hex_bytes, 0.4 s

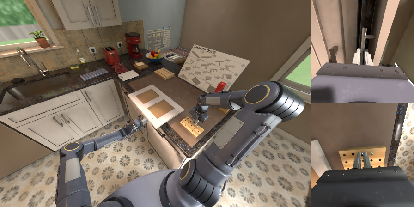R 289 632 439, 0 100 0, 60 1 -80, 7. L -56 703 523, 80 -1 59, -1 -100 0, 11. Base. Head -19 45. Camera 1597, 0 71 71, 100 0 0

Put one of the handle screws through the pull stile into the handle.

76373D6167DD7E57D6FFD800800800800800800FFF800800800800800
